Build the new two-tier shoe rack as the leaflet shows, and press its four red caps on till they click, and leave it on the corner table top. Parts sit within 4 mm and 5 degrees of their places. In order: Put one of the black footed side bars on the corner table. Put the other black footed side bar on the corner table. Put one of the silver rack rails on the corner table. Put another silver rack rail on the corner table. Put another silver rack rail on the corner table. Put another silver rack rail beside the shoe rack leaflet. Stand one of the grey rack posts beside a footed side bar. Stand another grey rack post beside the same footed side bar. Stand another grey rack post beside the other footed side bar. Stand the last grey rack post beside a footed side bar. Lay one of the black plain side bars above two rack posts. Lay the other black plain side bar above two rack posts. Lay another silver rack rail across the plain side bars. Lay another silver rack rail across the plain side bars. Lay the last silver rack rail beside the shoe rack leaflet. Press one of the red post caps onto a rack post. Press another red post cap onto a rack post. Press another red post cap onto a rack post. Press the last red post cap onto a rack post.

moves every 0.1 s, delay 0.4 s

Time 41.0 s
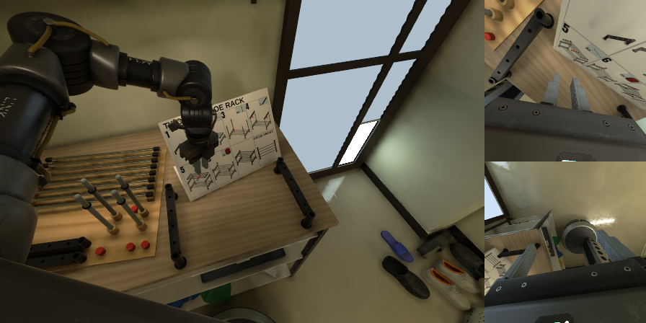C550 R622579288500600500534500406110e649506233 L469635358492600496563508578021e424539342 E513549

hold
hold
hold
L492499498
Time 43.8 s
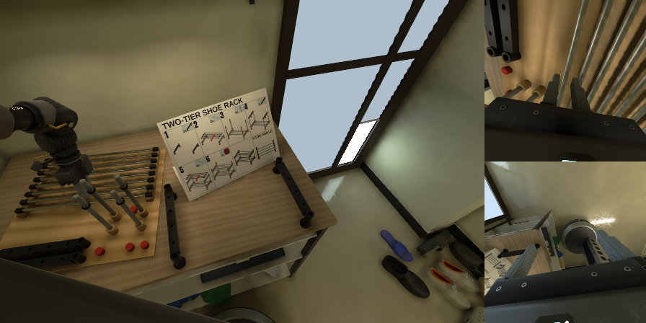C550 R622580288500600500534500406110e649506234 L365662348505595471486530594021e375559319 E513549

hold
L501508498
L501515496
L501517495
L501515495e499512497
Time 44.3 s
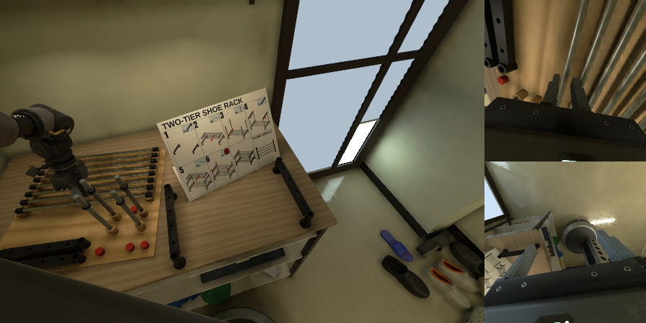C550 R622580288500600500534500406110e649506234 L363664348505595471486530594021e375562319 E513549

L501509497
hold
L500499500
L500499500500500500479
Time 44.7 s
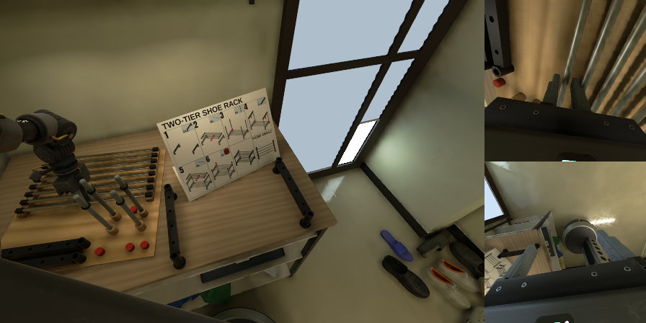C550 R622580288500600500534500406110e649506234 L363669346505595471486530594021e375566318 E513549

hold
hold
hold
hold
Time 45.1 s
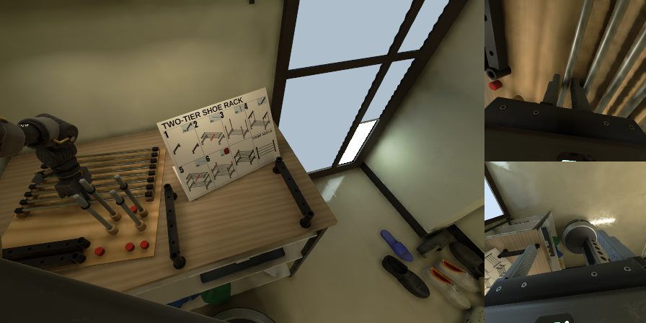C550 R622579288500600500534500406110e649506234 L363670345505596471486530594021e375567318 E513549

hold
L500491500
L502481500
L513471504
L526464507
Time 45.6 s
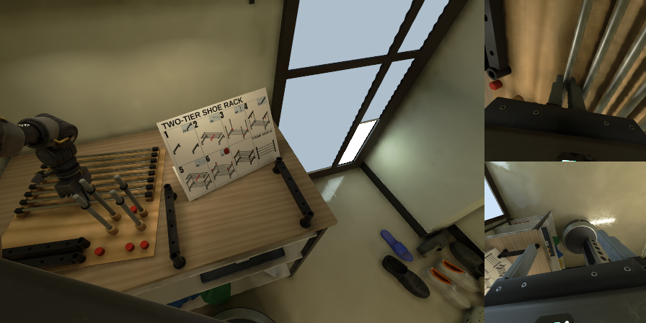C550 R622579288500600500534500406110e649506234 L363670345505595471486530594010e375567318 E513549

L535460508
L540460508e500476501
L542461507e504474504
L542462505e506472506
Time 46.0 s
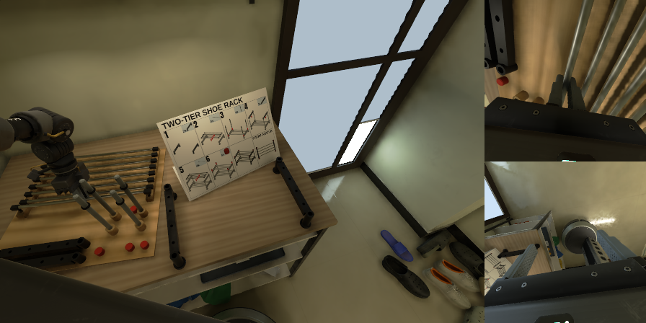C550 R622579288500600500534500406110e649506234 L367662347505596471486529595010e372559316 E513549

L542464503e508471507
L544465502e511472508
L545466501e512473508
L546467500e516474510
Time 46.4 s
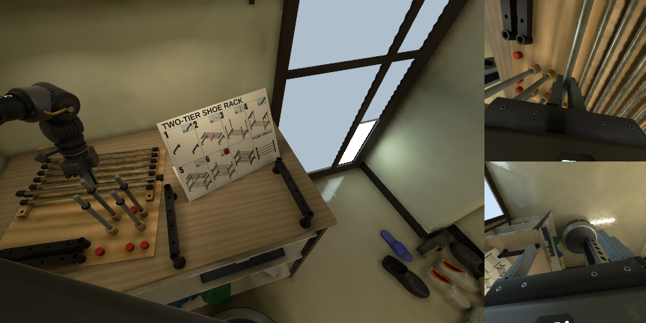C550 R622580288500600500534500406110e649506234 L381647350504596471486529595010e372552316 E513549

L547469500e519474511
L549471499e521474511
L549473498
L550474497
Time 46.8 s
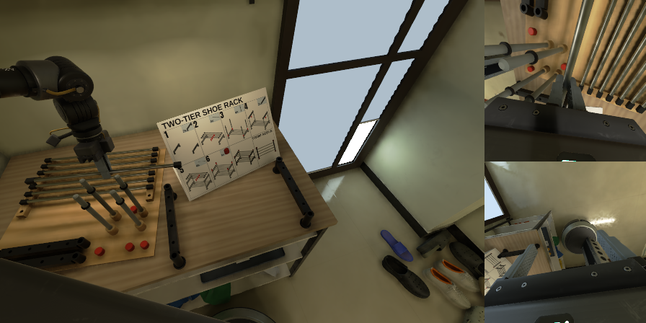C550 R622579288500600500534500406110e649506234 L401631351504596471485529595010e377537320 E513549

L551477496500499499500e525480511
L552480495e530479512
L554484494500498500500e529485512
L555488493499497500500e528494513
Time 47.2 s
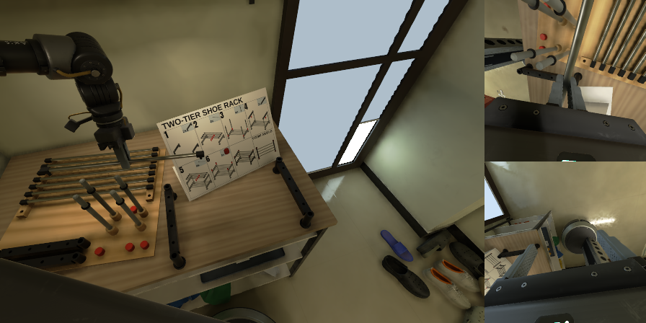C550 R621580288500600500534500406110e649506234 L422619350504596471485529595010e386528325 E513549

L555493492499497499500e531498514
L554499491500498499500e532500514
L554507491500498499500
L553513490500497499500
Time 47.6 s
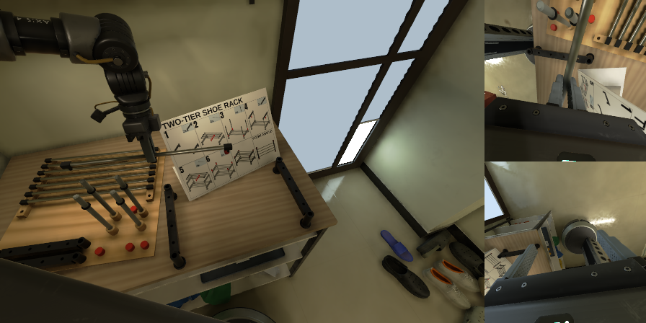C550 R622580288500600500534500406110e649506234 L444611348505596471483529594010e399522330 E513549

L550521490500497499500
L547528489500497500500
L542536490500497500500
L536541490500497499500
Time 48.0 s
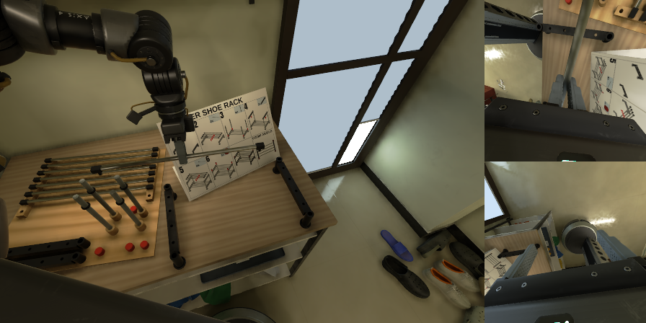C550 R622580288500600500534500406110e649506234 L467612344506596471480530593010e413524337 E513549

L530545491500497499500
L525549492
L519551494501498500500
L514548496501497499500
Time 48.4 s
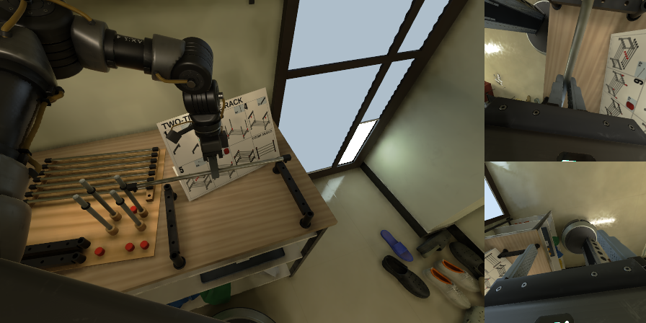C550 R621580288500600500534500406110e648506234 L486624340507595471476530592010e428535342 E513549

L508539497
L504526498
L500513499
hold
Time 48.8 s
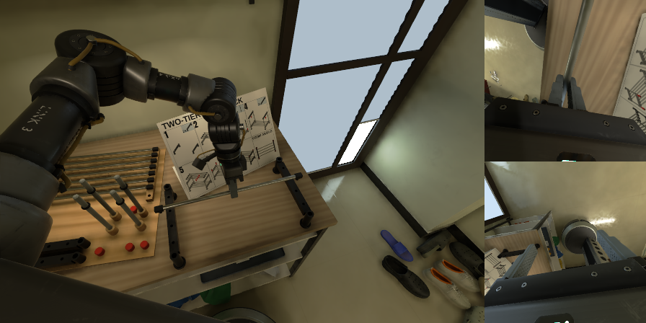C550 R621580288500600500534500406110e648506234 L496645337508595471472530591010e437551344 E513549

hold
hold
hold
L500501501
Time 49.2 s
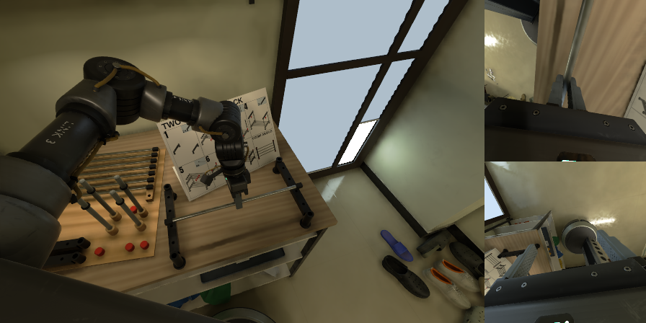C550 R622580288500600500534500406110e649506233 L498654336509595472472530591010e439557344 E513549

L500503501
L500504501
L500504501
L500504500
L500505500
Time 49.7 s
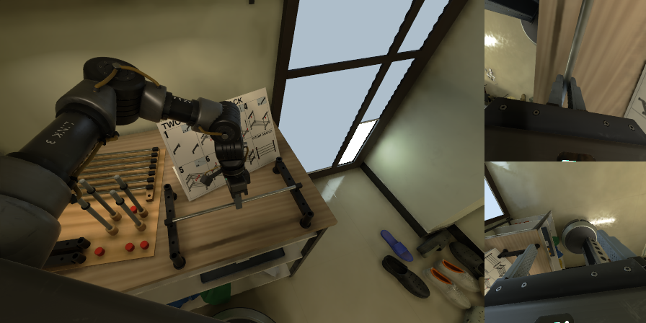C550 R622580288500600500534500406110e649506234 L498655336510595472472530591010e439557344 E513549

L500505500
L500505500
L500505500e503500500
L499505500500500501500
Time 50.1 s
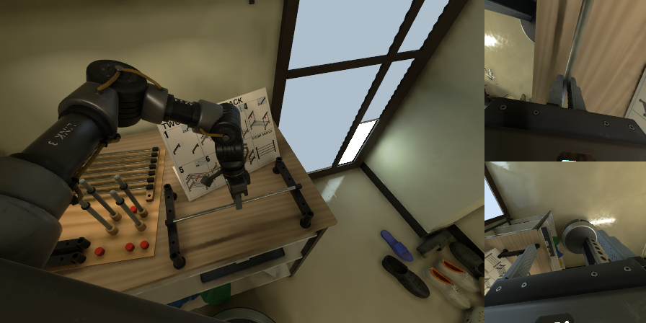C550 R621580288500600500534500406110e649506234 L498656336509595472472530591010e440559344 E513549

L500505500
L500505499
L500504500
hold
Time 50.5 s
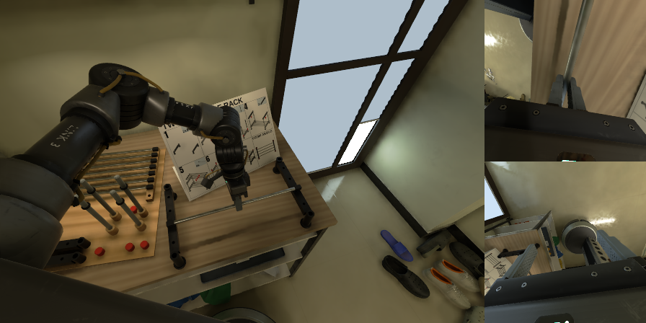C550 R622580288500600500534500406110e649506234 L498659336510595472472530591010e440559344 E513549

hold
hold
L500500500500500500514
hold
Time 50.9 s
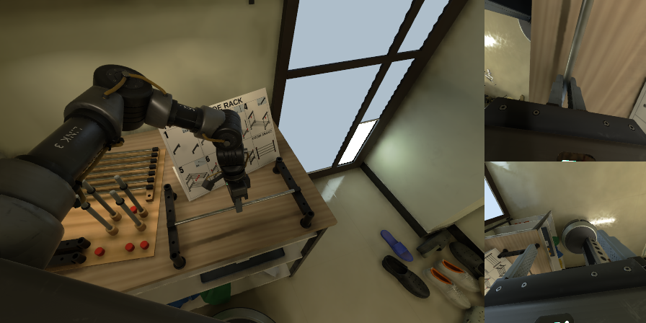C550 R621580288500600500534500406110e649506234 L498661336509595472471530591010e441560344 E513549

hold
hold
hold
hold
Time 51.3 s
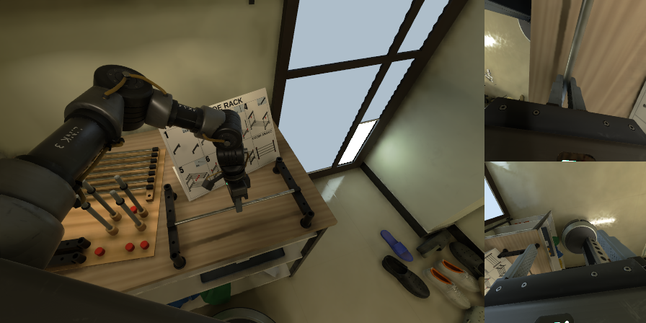C550 R622580288500600500534500406110e649506234 L498661336509596472471530591024e441560344 E513549

L499489503
L494479506500500500497
L479478507
L461484505
L450487505
L445487506e452484494
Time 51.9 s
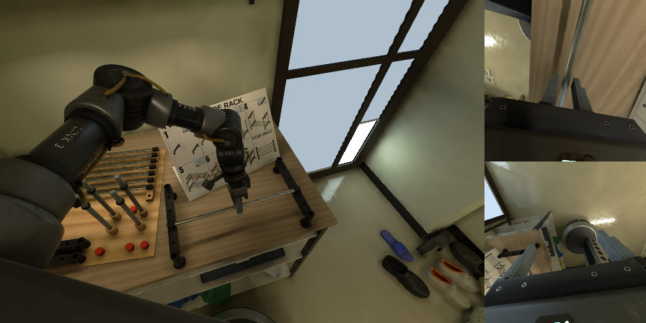C550 R621580288500600500534500406110e649506234 L498658337509596472471529591024e440557344 E513549

L444487506499501500500e454482492
L445486507500502500500
L446486508500502500500
L446485509500502501500
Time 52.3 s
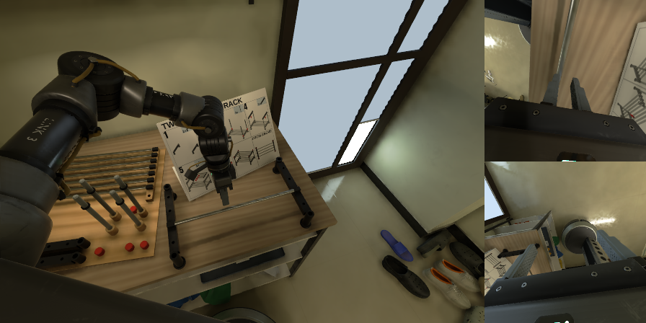C550 R621580288500600500534500406110e649506234 L482651340509596472471529591021e422551343 E513549

L446485510500502501500
L446486511500503500500e469484484
L446488513
L447489514500502501500e475494485
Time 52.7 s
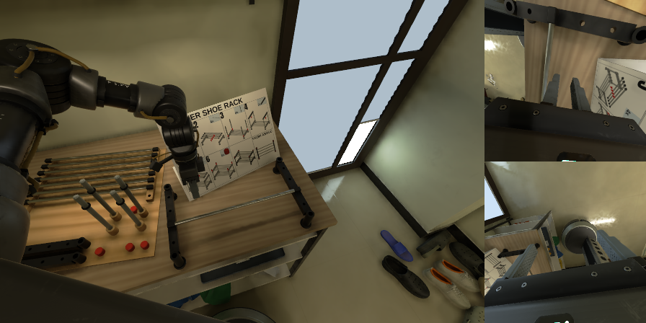C550 R621580288500600500534500406110e649506234 L458645343509596472473530592021e403545337 E513549

L445494514500502501500e475502485
L445499514500503501500
L445506513
L446511511500502501500
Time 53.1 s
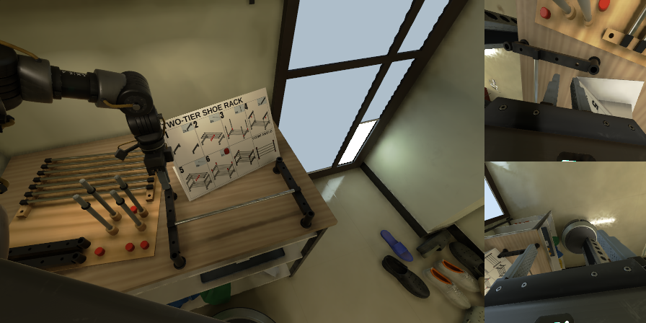C550 R622579288500600500534500406110e649506234 L436639348508596472476529593021e390540330 E513549

L447516508500502500500
L446519507500503500500
L448521506
L448523504501502501500
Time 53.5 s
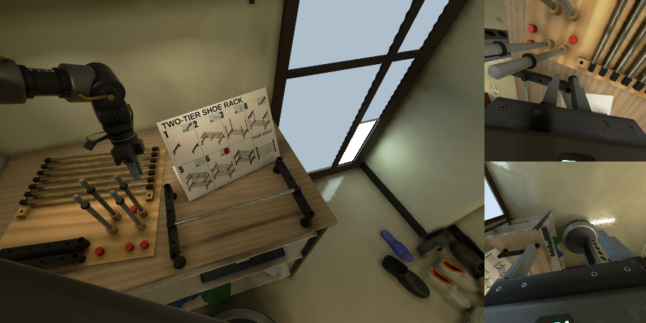C550 R622579288500600500534500406110e649506234 L413639353507596471479530593021e383542326 E513549

L449524503501502501500e498523498
L449525502500502501500e503530501
L451526500500502501500e507533504
L455526499e511532505
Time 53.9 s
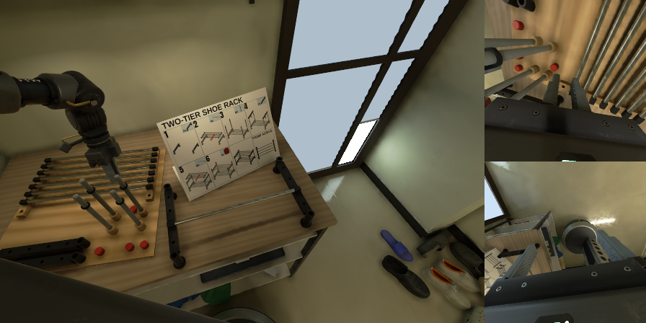C550 R622579288500600500534500406110e649506234 L390647356507595471482530594021e381548324 E513549

L466522499e513530505
L479517499e512526504
L491509500e508515502
Le503505500
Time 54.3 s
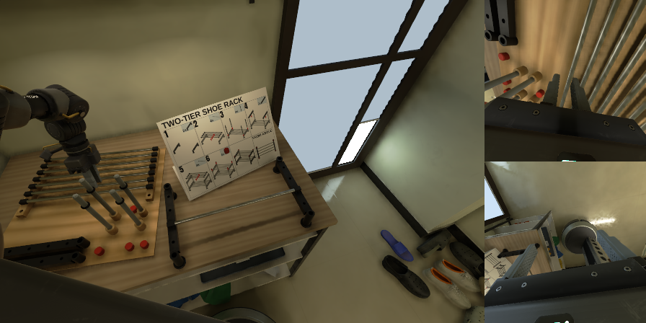C550 R622579288500600500534500406110e649506233 L370657356505595470485530594021e383561326 E513549

L500500500
hold
hold
L500508497
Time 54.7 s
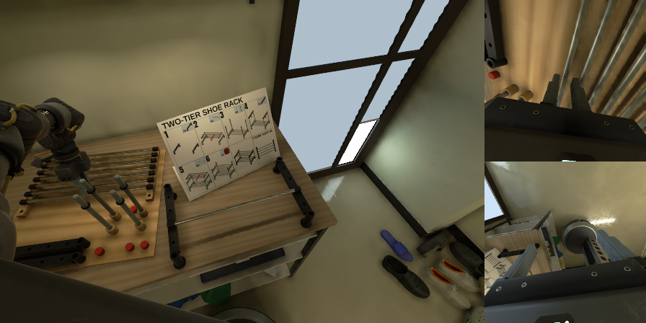C550 R622579288500600500534500406110e649506233 L362663356505595471485530594021e387568327 E513549

L501516494
L501518494
L500515496
L500509498
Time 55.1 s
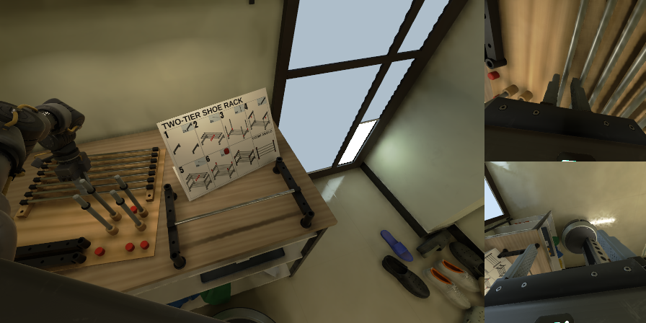C550 R622580288500600500534500406110e649506234 L362664356505596471485529594021e387568327 E513549

hold
hold
L501499500500501500479
hold
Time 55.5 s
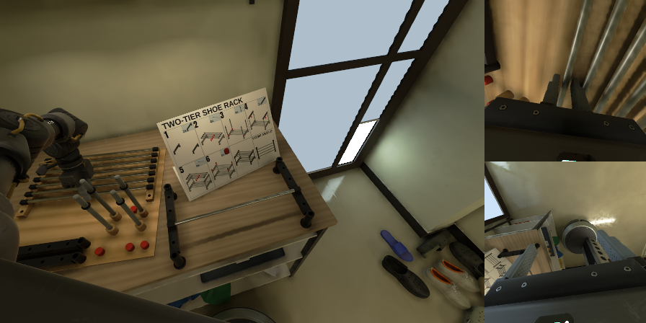C550 R622580288500600500534500406110e649506234 L362671354504595471485530594021e387573326 E513549

L500500500
hold
hold
hold
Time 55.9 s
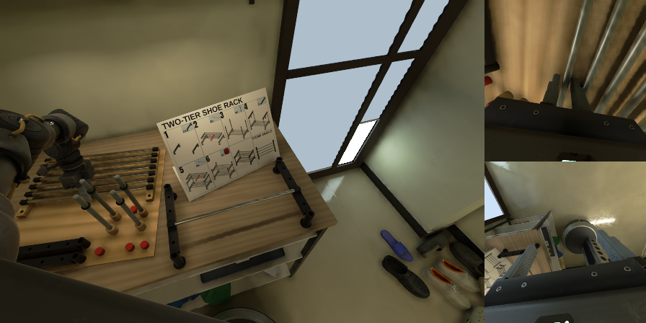C550 R622580288500600500534500406110e649506234 L362671354504595471486530594013e387573326 E513549

L500491500
L502481500
L512469499500499500500
L525460498
L533455498500499500500
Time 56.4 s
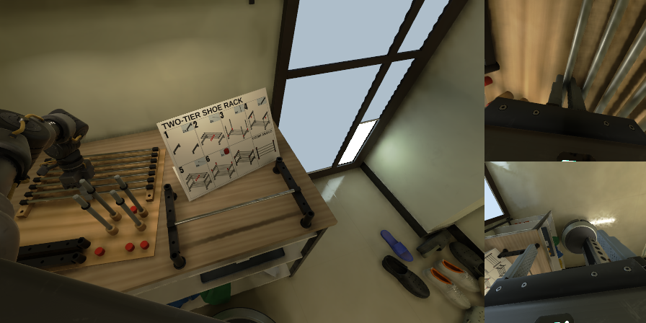C550 R622580288500600500534500406110e649506233 L362670354504595471486530594010e386571325 E513549

L536454497500498499500
L537455496e488468490
L538456495e495465494
L539457493499499500500e498465496
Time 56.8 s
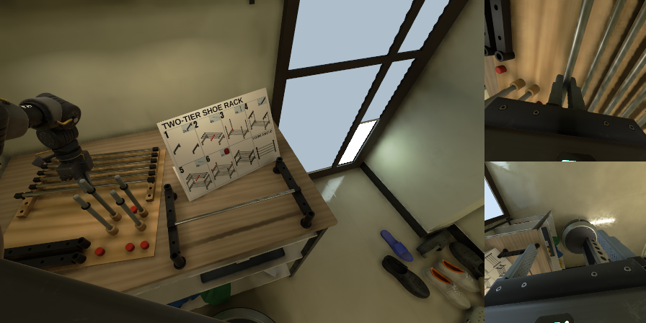C550 R622580288500600500534500406110e649506234 L371655354504596472485529595010e377557321 E513549

L540458492499498500500e501467497
L541459490e503470498
L542461488499498499500e505472499
L544463487e507470499
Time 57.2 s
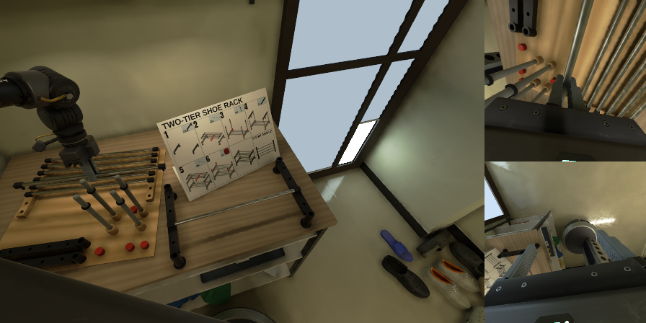C550 R622580288500600500534500406110e649506234 L386636352505596472483528594010e373544317 E513549

L545466486499498500500e509474501
L546470484e512476503
L549474482e515477505
L552481480499499499500e516482507
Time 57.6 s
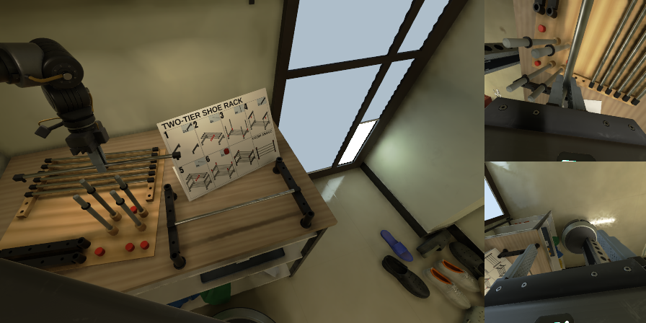C550 R622580288500600500534500406110e649506234 L401622348506596472481528594010e373534316 E513549

L553487479499498499500e517489510
L554496479499498499500e521496515
L554505480e525500519
L554513482499498499500e528509523
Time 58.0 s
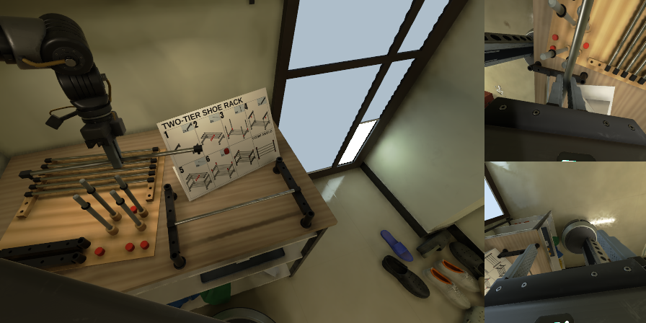C550 R622580288500600500534500406110e649506234 L423609341505596472479528594010e379522318 E513549

L553519482
L552524484499498499500
L550528486
L549532487
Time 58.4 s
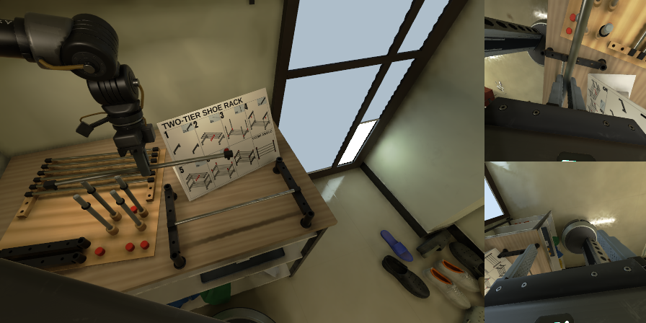C550 R622580288500600500534500406110e649506234 L443609333506596472477528593010e386521323 E513549

L548534489499498499500
L545536492e544525519
L545538493500498500500
L545539494
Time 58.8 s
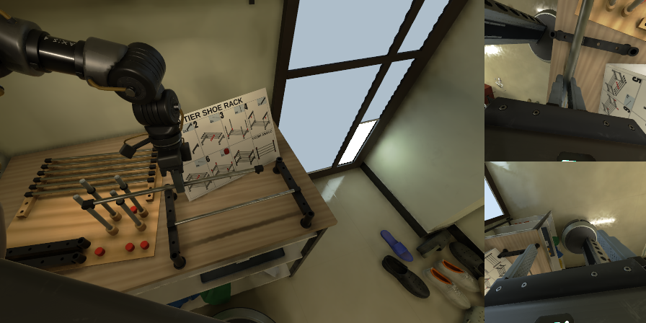C550 R622580288500600500534500406110e649506234 L466621327507596472475529593010e406530336 E513549

L543539495500499499500
L542540497500498499500
L538538498
L528530499e532523501
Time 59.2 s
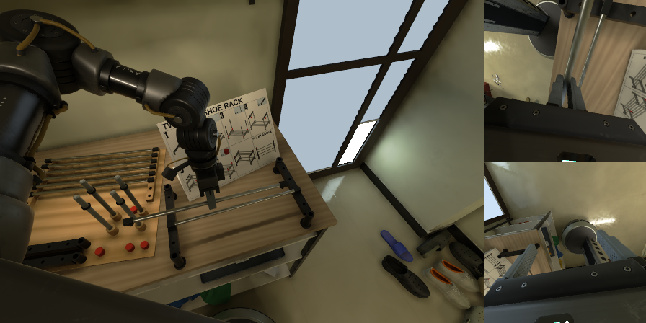C550 R622580288500600500534500406110e649506234 L485637324507596472473529592010e425541343 E513549

L518522499e521514499
L508512500
hold
hold
